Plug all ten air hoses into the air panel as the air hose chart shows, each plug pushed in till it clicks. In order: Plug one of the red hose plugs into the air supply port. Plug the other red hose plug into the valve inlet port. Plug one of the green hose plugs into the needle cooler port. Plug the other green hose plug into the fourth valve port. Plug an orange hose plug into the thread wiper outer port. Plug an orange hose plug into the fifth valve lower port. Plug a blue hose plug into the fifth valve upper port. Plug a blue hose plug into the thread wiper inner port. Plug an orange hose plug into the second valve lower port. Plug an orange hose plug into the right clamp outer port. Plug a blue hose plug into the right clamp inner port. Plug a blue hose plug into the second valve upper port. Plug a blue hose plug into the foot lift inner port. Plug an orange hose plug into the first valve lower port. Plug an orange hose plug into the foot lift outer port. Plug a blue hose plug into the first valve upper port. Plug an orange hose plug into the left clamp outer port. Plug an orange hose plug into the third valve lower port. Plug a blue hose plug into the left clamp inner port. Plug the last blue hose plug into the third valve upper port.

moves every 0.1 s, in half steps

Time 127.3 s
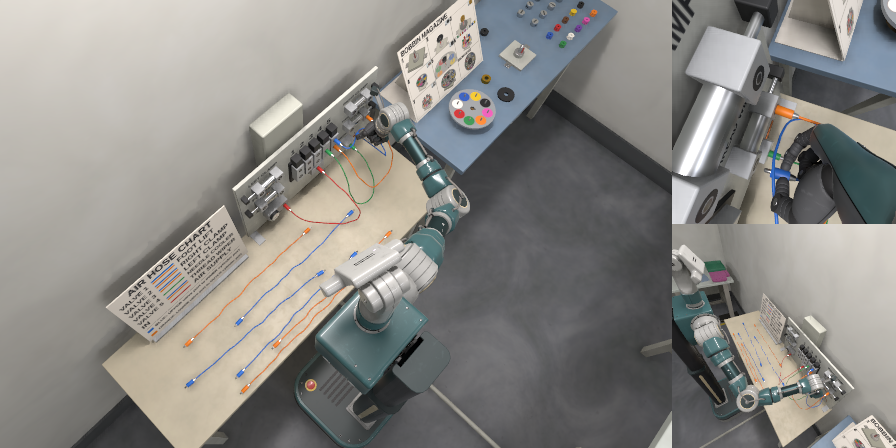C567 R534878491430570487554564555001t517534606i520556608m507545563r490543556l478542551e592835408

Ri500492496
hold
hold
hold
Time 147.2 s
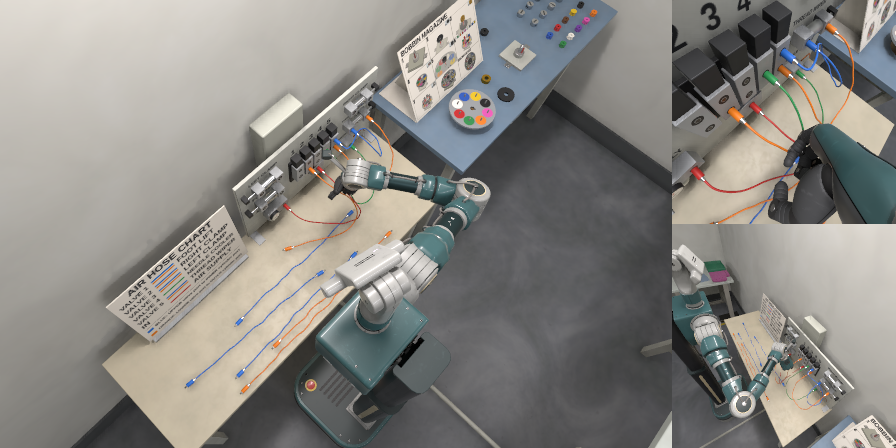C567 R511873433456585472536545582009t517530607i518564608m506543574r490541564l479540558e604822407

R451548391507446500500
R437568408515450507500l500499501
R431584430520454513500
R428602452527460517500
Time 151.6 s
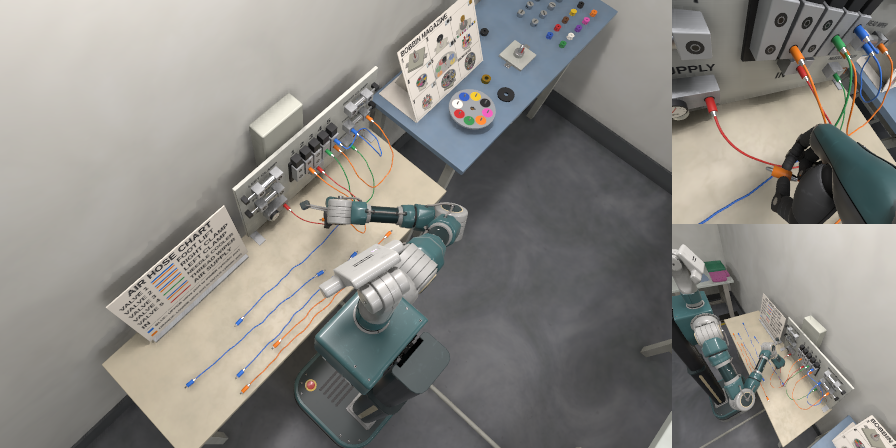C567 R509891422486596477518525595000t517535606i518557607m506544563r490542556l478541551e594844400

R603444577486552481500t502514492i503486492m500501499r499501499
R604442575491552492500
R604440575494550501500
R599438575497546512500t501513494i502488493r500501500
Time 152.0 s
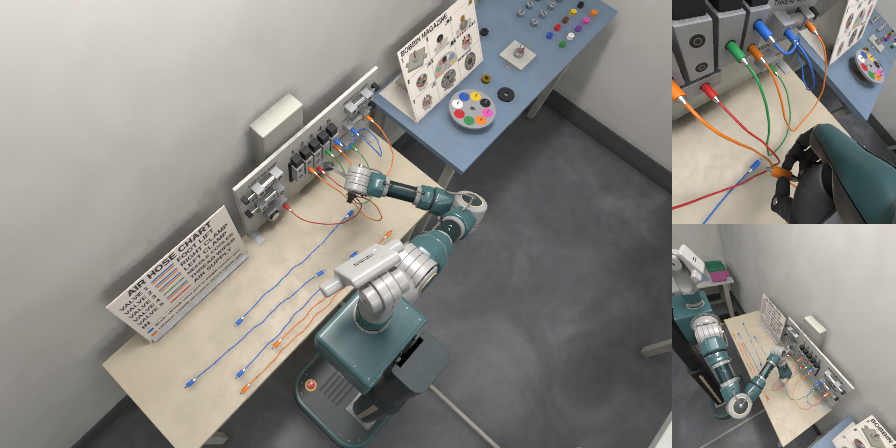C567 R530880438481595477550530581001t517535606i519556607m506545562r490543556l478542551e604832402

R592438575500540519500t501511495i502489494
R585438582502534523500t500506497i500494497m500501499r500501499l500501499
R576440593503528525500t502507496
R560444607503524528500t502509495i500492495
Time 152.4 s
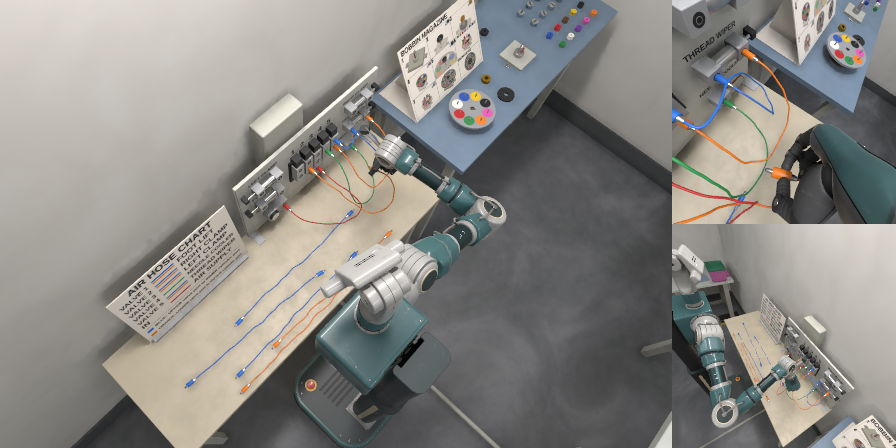C567 R546867457460590484562539568002t517535606i519557608m506546562r490543555l478543550e613826395

R545448616505520527500t502511495i501490495m500499501l501499501
R528454624505516522500t502510495i502491495r500500501
R515458626504512519500t502511495i502490495
R505464615503508514500t502512494i502489494e470442562
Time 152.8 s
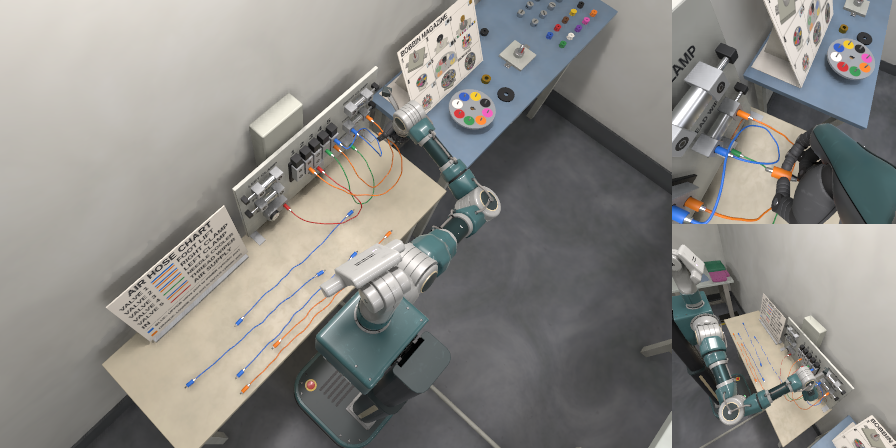C567 R551858483444583490561548562001t517535606i519557608m506545563r490543556l478542551e609823402

R500470597504506509500t502513493i503488493e468442558
R499474584504504505500t502515492i503486492e462452552
R493478574502504504500
R488484564
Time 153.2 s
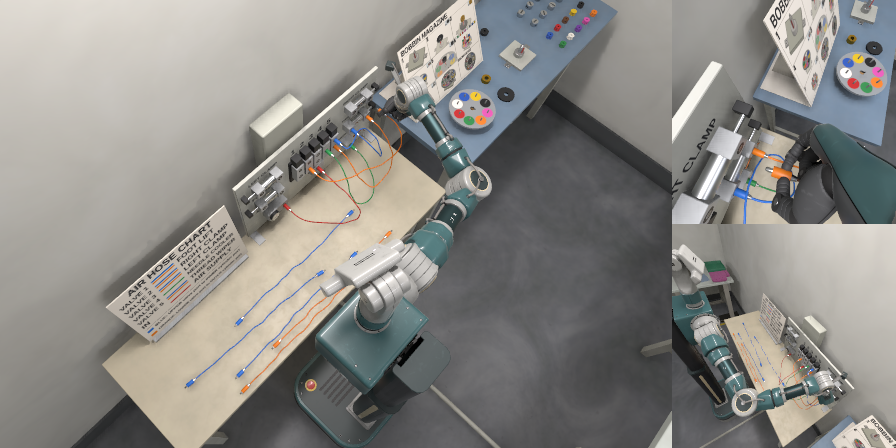C567 R550854501441580492561551561001t517535606i519556608m506545563r490543556l478542551e601814413

R482492540
R483496520
R491498504t502513493i503488493
Rt501508496i501492496
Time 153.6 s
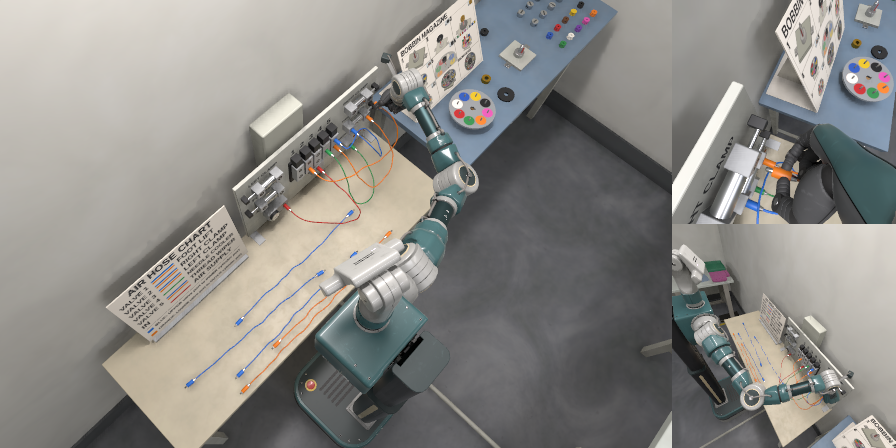C567 R547853505441580493561550561001t517535606i518556608m506545563r490543556l478542551e594816417

Rt501507497i501494497
hold
hold
hold
R499496494
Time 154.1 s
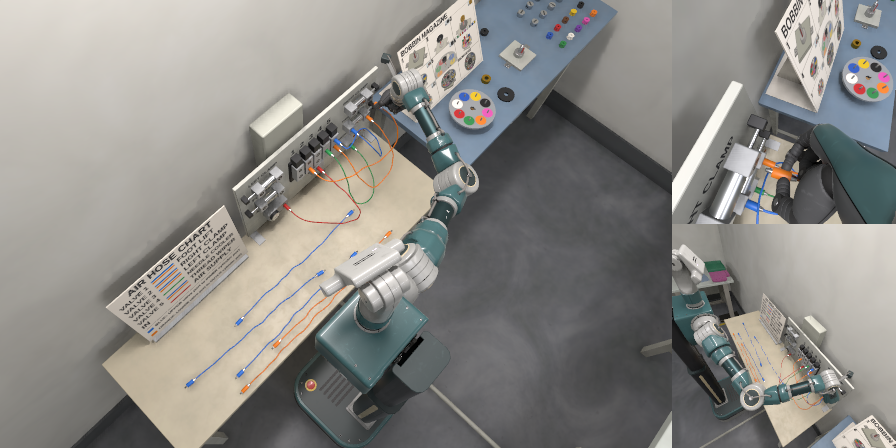C567 R547853505441581493561550561001t517535606i518557608m506545563r490543556l478542551e594816417

hold
hold
R500498496
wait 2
R494498501499508497500
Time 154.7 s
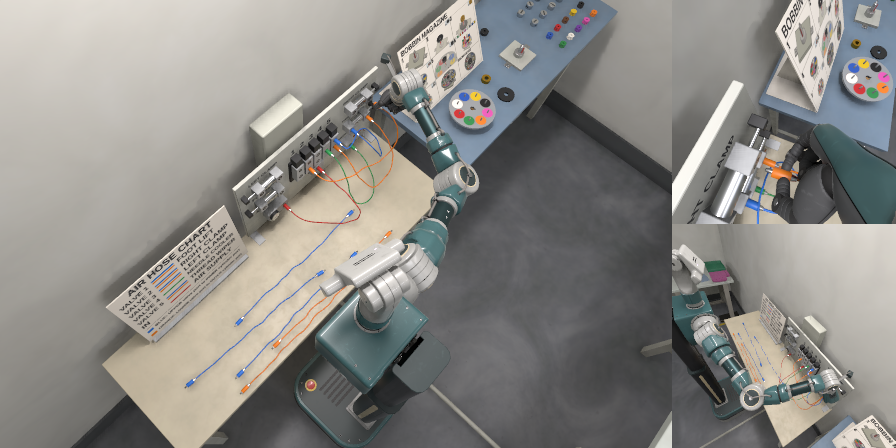C567 R547853505441581493561550561001t517535606i518557608m506545563r490543556l478542551e594816417

R489496507498516496500
R486498508
R490498505498506499500
R492498505
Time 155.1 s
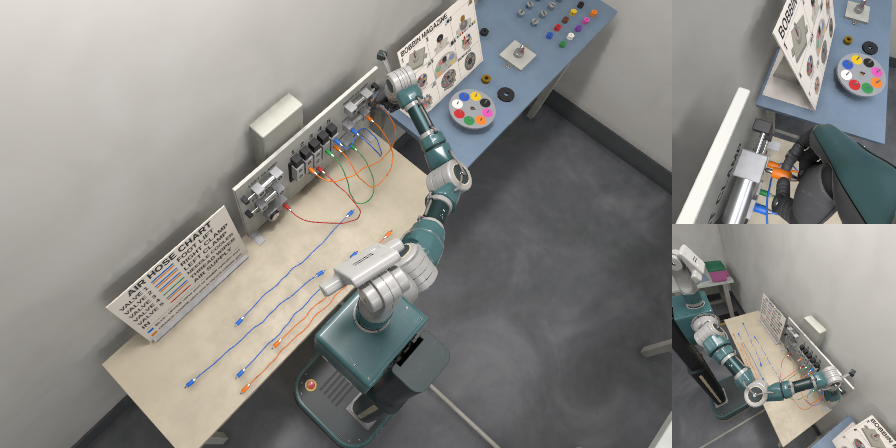C567 R545853507442582496567550555001t517535606i518557608m506545563r490543556l478542551e589817419

R490496505498502499500
hold
Rt502508496i502492495
Rt502510495i502490494
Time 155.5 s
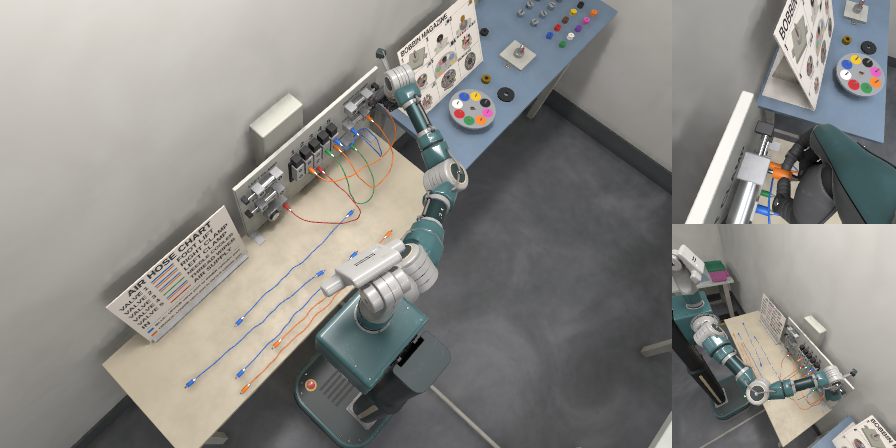C567 R544853508443582496567550554001t516535606i519557608m506545563r490543556l478542551e587817420

Rt502511494i502489493
Rt502513493i502488493
Rt503516491i503485491
R494498498501504498500t504518489i504483489
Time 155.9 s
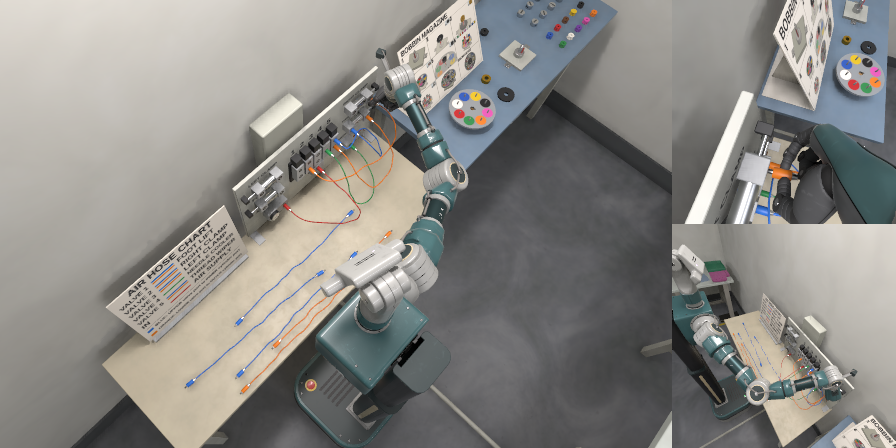C567 R544853508443582496568550554001t516535606i520557608m506545563r490543556l478542551e587817420

R490496501499506497500t503519489i502482488
R487498501498508496500t504519489
R486500508497508498500
R485498509497506498500
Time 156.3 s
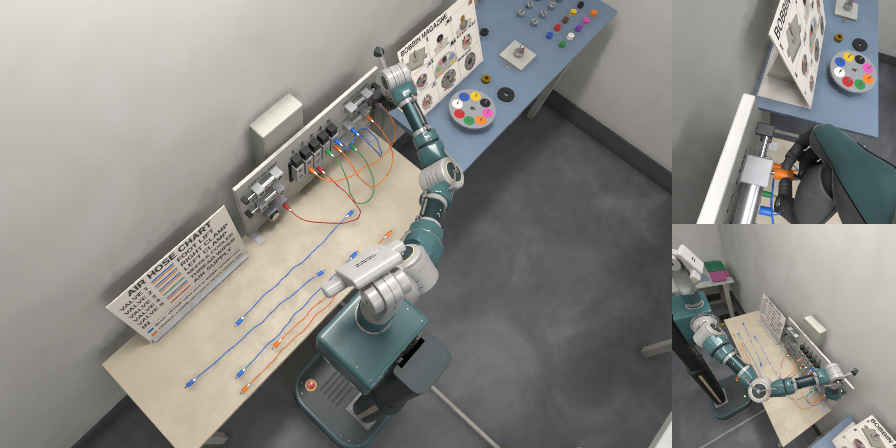C567 R543853509445583498572549549000t514536606i519557608m506545563r490543556l478542551e584817421

R482498510498504499500
hold
hold
R489498502501500498500
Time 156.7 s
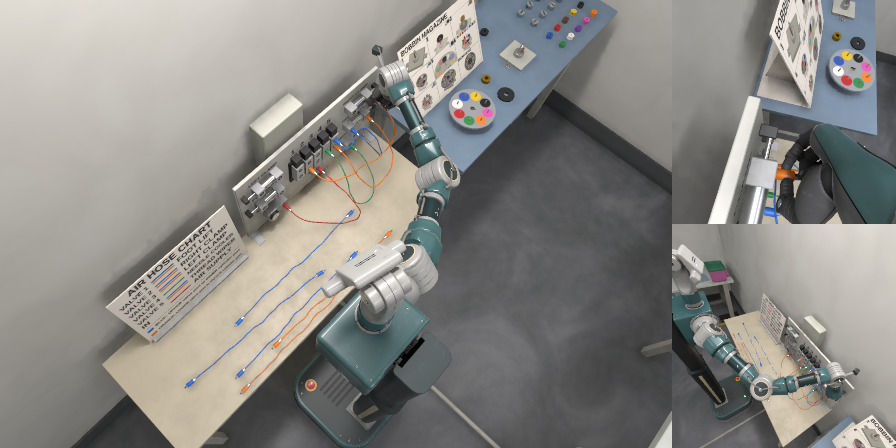C567 R542853510445584498573549548000t512536605i519557608m506545563r490543556l478542551e581817422

hold
hold
R492498502501498503500t506514492i503486491
R493498500502494504500t502505498i501495498
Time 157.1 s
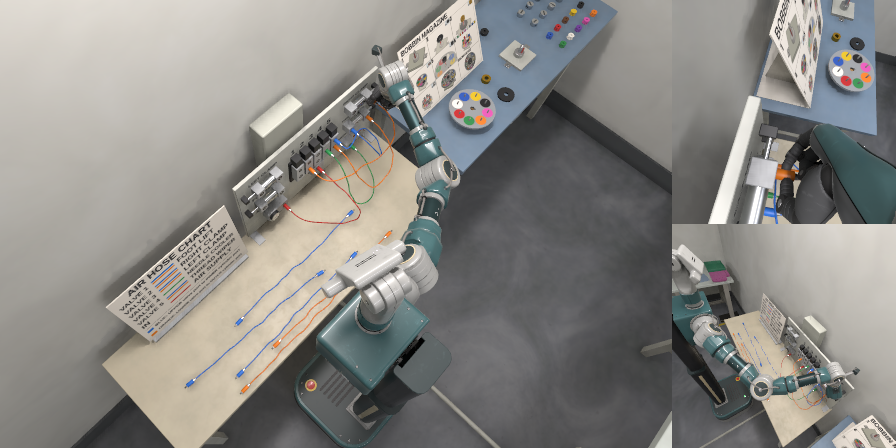C567 R542853510445583498573549548000t512536605i518557608m506545563r490543556l478542551e581817422

R496498500504492505500t500499500i500501500
R498498496505490503500t500498500
R499500494503490502500t500497501i500502500
R503498492503492502500t500497500i500502500
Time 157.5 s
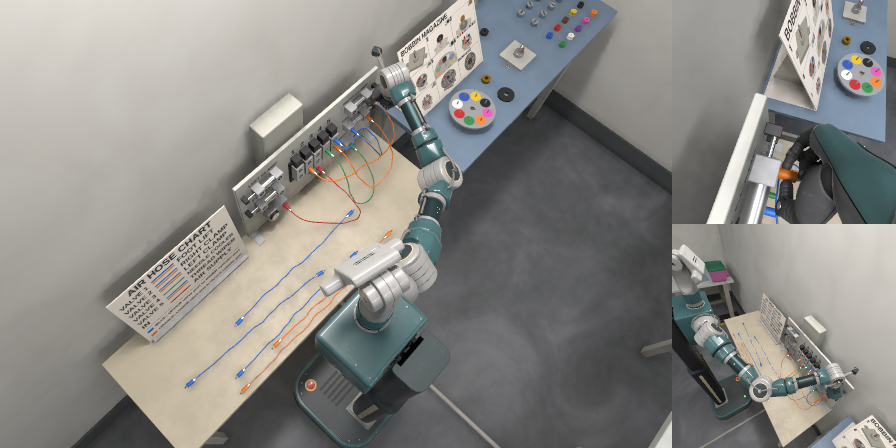C567 R541853510443582496568549554004t512534606i518560608m506545563r490543556l478542551e583817421

R507492493t501495500i500506499m500500502r500499501l500499501
R512486493t503496500i499506499m500499506r500500503
R521476492t504498501m500498507r500499504l501498505
R531468484i499501500m500499507r500497505l501499504
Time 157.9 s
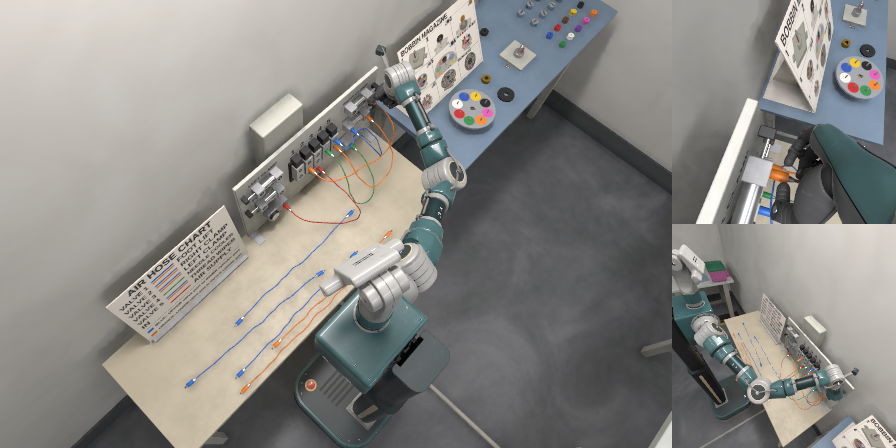C567 R545850509443582497568549555010t515529606i518566607m506543569r490542559l478540554e586816421

R545454470498498499500t503500500m500500506r500498506l501498504
R551446454498494499500r500500504l500500504
R538456448499494497500t501500500r500501503l500500504e564460474
R519472448498494496500i500499500m500500501r500500502e557456474
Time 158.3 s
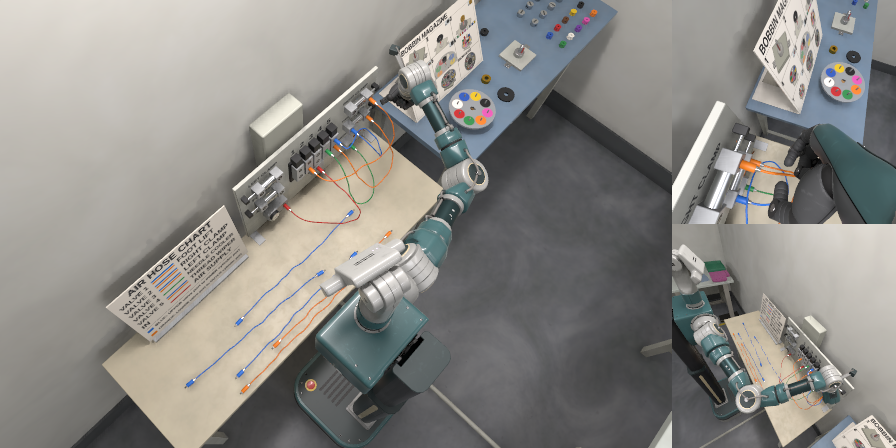C567 R553841501444583495567548556010t517529606i517565608m506543573r490541565l478539559e598810416

R506482449498494496500e547454478
R502484449498492496500r500499501e540462478
R482494434499488494500e527498479
R459508412497484493500
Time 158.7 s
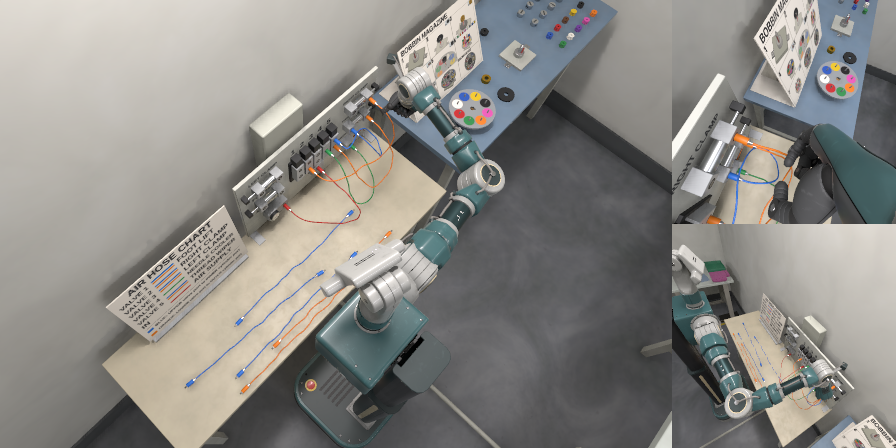C567 R552840489448585490565547560009t517530606i518565608m506543574r490540566l478539560e607803412

R436528400496480491500
R417538403498476489500
R407546408498472489500
R403550410498468492500
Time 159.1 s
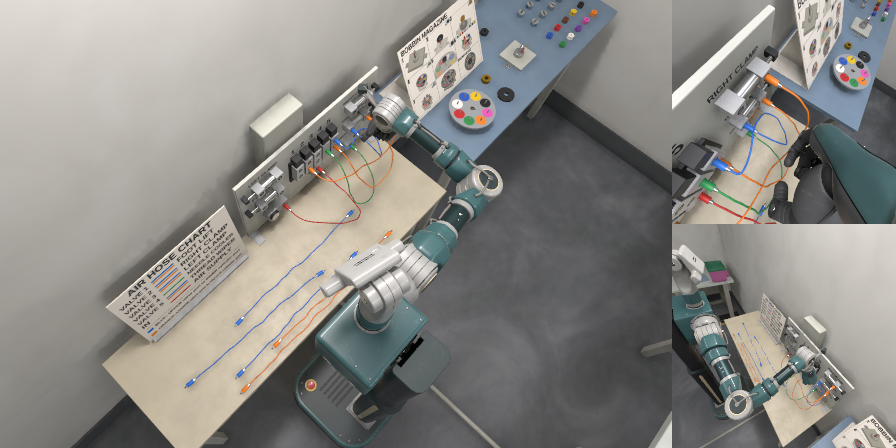C567 R535848470457588481557543570009t517530606i518565608m506543574r490540566l479539560e607809410

R405552411500466496500
R405552411501464498500
R406550410503460499500
R405550407503458502500
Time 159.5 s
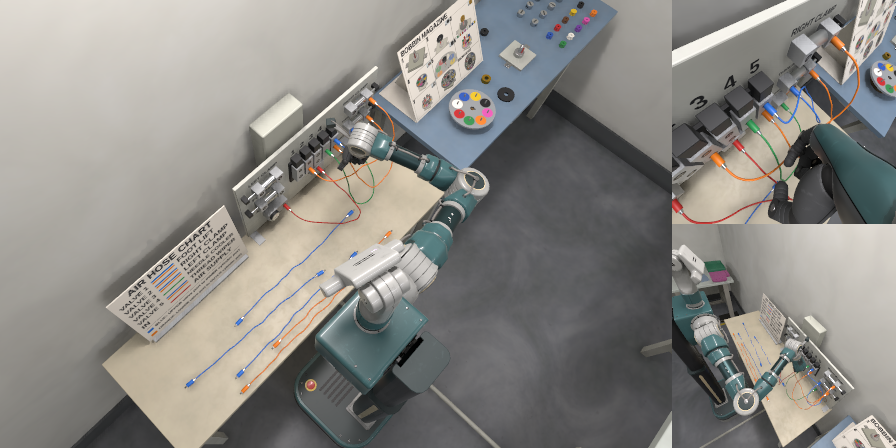C567 R516859451465589472537541583009t517530606i518565608m506543574r490540566l479539560e601817412

R410550403507458504500
R411548401507456507500
R415546399511454509500
R416546397512454510500e462568481
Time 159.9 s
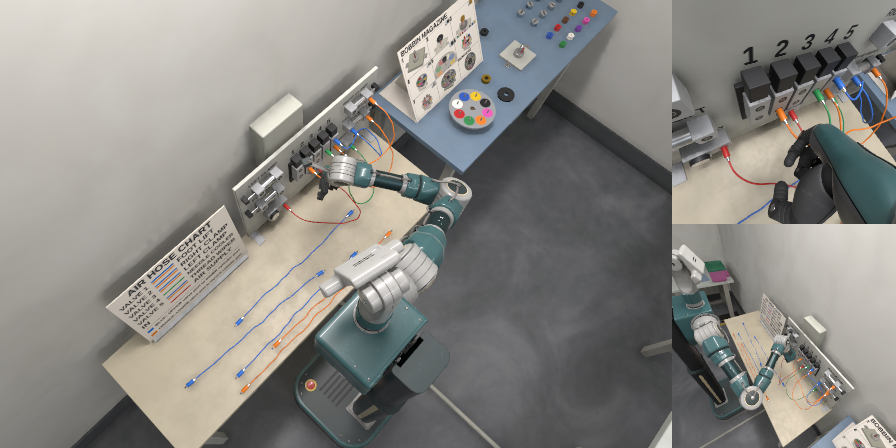C567 R498869431470590467507537593009t517530606i518565608m506543574r490540566l479539560e593829411

R418546394511456512500
R418546394510456514500
R421544393512458515500
R423544390514460516500
